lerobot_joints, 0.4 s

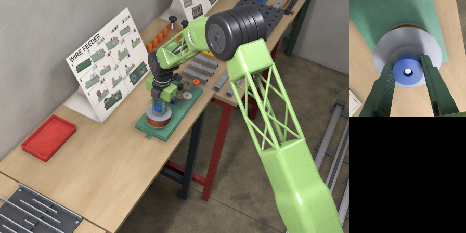R joints 1 49 93 0 38 68, 931 -13 96, 0 0 -100, -93 -37 0, 37. Torso joints 717. Base. Camera -82 691 1352, 55 -42 -72, -53 -84 9
{"j1.pos": 0.8, "j2.pos": 49.3, "j3.pos": 92.9, "j4.pos": -0.2, "j5.pos": 37.9, "j6.pos": 67.5, "grip.pos": 35, "t1.pos": 717.2, "forward.pos": 0.0, "left.pos": 0.0, "turn_left.pos": 0.0}

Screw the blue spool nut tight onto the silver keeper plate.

{"j1.pos": 0.8, "j2.pos": 49.3, "j3.pos": 93.0, "j4.pos": 0.0, "j5.pos": 37.9, "j6.pos": 105.5, "grip.pos": 25, "t1.pos": 717.2, "forward.pos": -0.1, "left.pos": 0.2, "turn_left.pos": 0.0}
